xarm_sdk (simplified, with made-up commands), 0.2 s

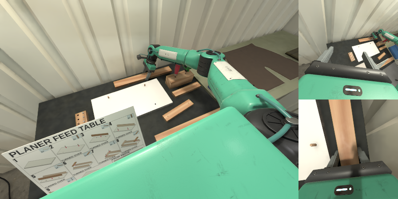R 739 -288 16, 1 34 -94, 100 -4 0, 58. L 507 431 487, 63 -49 -60, -50 -85 18, 96. Base. Head -25 55. Camera 121 -30 648, 52 -25 -82, -43 -91 0
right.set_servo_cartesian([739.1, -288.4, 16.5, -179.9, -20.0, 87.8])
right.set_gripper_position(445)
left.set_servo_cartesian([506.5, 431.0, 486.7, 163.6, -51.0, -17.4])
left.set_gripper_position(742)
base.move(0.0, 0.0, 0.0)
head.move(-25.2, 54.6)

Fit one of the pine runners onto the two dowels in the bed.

right.set_servo_cartesian([739.2, -287.5, 41.5, -180.3, -19.8, 88.0])
right.set_gripper_position(367)
left.set_servo_cartesian([503.2, 443.3, 500.9, 150.1, -52.9, -3.8])
left.set_gripper_position(703)
